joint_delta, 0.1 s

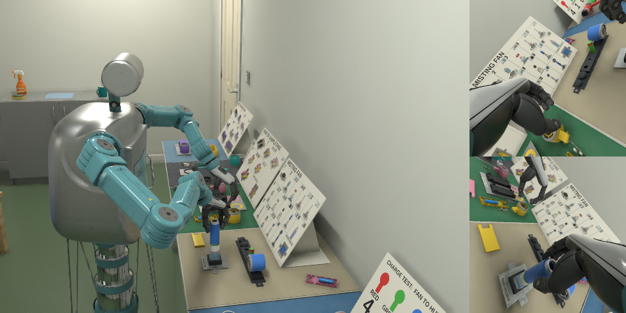R joints 64 42 -81 128 37 -69 48, 387 -69 150, 0 -1 -100, 76 65 -1, 41, tips 15 19 125, 24 75 126, 6 74 125. L joints 74 60 -96 129 31 -60 69, 420 200 134, 0 0 -100, -97 26 0, 30, tips 15 -24 125, 23 -69 125, 7 -69 125. Torso joints 363. Base. Camera 440 -1494 920, 1 94 -34, 100 0 2

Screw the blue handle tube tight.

R579529448428732667164499t500500500i500499500m500500500 L500500500500500500500501t500500500i500500500m500499500
